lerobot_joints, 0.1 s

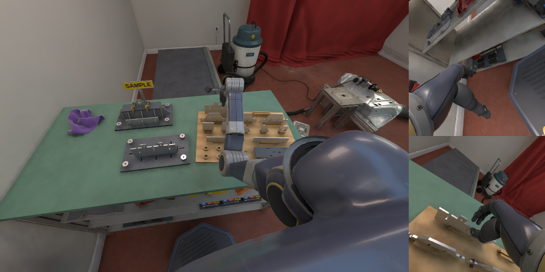R joints 11 41 19 72 -12 -68 -1, 622 -431 966, 10 -5 -99, 87 -48 11, 14, tips 15 32 124, 24 61 125, 6 61 125, -10 40 66, -21 39 59. L joints -26 -31 8 37 17 30 4, 92 271 523, 0 0 -100, -100 0 0, 96, tips 15 12 123, 21 -106 124, 4 -106 125, -13 -107 122, -28 -104 102. Torso joints 651. Base. Head -28 52. Camera 98 -35 1504, 54 -29 -79, -47 -88 0
{"right_j1.pos": 11.0, "right_j2.pos": 41.1, "right_j3.pos": 18.7, "right_j4.pos": 72.3, "right_j5.pos": -12.0, "right_j6.pos": -67.8, "right_j7.pos": -1.4, "right_grip.pos": 15, "right_thumb_x.pos": 14.8, "right_thumb_y.pos": 32.1, "right_thumb_z.pos": 124.0, "right_index_x.pos": 23.9, "right_index_y.pos": 61.3, "right_index_z.pos": 125.0, "right_middle_x.pos": 6.4, "right_middle_y.pos": 61.1, "right_middle_z.pos": 124.7, "right_ring_x.pos": -10.0, "right_ring_y.pos": 40.3, "right_ring_z.pos": 65.8, "right_little_x.pos": -21.4, "right_little_y.pos": 38.7, "right_little_z.pos": 59.3, "left_j1.pos": -26.1, "left_j2.pos": -31.4, "left_j3.pos": 7.6, "left_j4.pos": 37.0, "left_j5.pos": 16.7, "left_j6.pos": 30.3, "left_j7.pos": 3.7, "left_grip.pos": 100, "left_thumb_x.pos": 15.0, "left_thumb_y.pos": 12.0, "left_thumb_z.pos": 123.1, "left_index_x.pos": 21.1, "left_index_y.pos": -105.7, "left_index_z.pos": 124.2, "left_middle_x.pos": 4.0, "left_middle_y.pos": -106.2, "left_middle_z.pos": 125.3, "left_ring_x.pos": -12.5, "left_ring_y.pos": -106.9, "left_ring_z.pos": 121.6, "left_little_x.pos": -28.2, "left_little_y.pos": -104.4, "left_little_z.pos": 102.2, "t1.pos": 650.7, "forward.pos": 0.0, "left.pos": 0.0, "turn_left.pos": 0.0, "pan.pos": -28.0, "tilt.pos": 52.4}

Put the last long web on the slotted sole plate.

{"right_j1.pos": 11.0, "right_j2.pos": 39.7, "right_j3.pos": 18.8, "right_j4.pos": 71.3, "right_j5.pos": -11.7, "right_j6.pos": -65.5, "right_j7.pos": -1.1, "right_grip.pos": 15, "right_thumb_x.pos": 14.8, "right_thumb_y.pos": 32.6, "right_thumb_z.pos": 124.2, "right_index_x.pos": 23.4, "right_index_y.pos": 60.9, "right_index_z.pos": 125.2, "right_middle_x.pos": 6.4, "right_middle_y.pos": 61.3, "right_middle_z.pos": 124.8, "right_ring_x.pos": -10.1, "right_ring_y.pos": 40.4, "right_ring_z.pos": 65.5, "right_little_x.pos": -21.2, "right_little_y.pos": 38.6, "right_little_z.pos": 59.2, "left_j1.pos": -26.1, "left_j2.pos": -31.4, "left_j3.pos": 7.6, "left_j4.pos": 37.0, "left_j5.pos": 16.7, "left_j6.pos": 30.3, "left_j7.pos": 3.7, "left_grip.pos": 100, "left_thumb_x.pos": 15.0, "left_thumb_y.pos": 12.0, "left_thumb_z.pos": 123.1, "left_index_x.pos": 21.1, "left_index_y.pos": -105.7, "left_index_z.pos": 124.2, "left_middle_x.pos": 4.0, "left_middle_y.pos": -106.2, "left_middle_z.pos": 125.3, "left_ring_x.pos": -12.5, "left_ring_y.pos": -106.9, "left_ring_z.pos": 121.5, "left_little_x.pos": -28.2, "left_little_y.pos": -104.4, "left_little_z.pos": 102.2, "t1.pos": 650.7, "forward.pos": -0.1, "left.pos": -0.2, "turn_left.pos": 0.0, "pan.pos": -27.9, "tilt.pos": 52.4}
